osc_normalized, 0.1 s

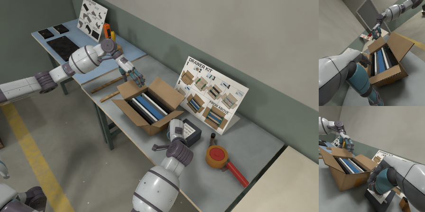R 836 -309 134, 21 48 -85, 73 51 46, 0, tips 21 49 152, 30 64 154, 6 63 154. L 899 121 154, 16 -23 -96, -18 95 -25, 119, tips 21 14 152, 30 -130 153, 6 -130 154. Base. Camera 361 -809 1009, 44 55 -71, 78 -63 0

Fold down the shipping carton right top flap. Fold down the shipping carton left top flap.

[-0.002, 0.078, 0.038, 0.000, 0.000, 0.000, 1.00, 0.000, 0.000, 0.000, 0.000, 0.000, 0.000, 0.000, 0.000, 0.000, -0.001, -0.068, 0.010, 0.000, 0.000, 0.000, -1.00, 0.000, 0.000, 0.000, 0.000, 0.000, 0.000, 0.000, 0.000, 0.000, 0.000, 0.000, 0.000]
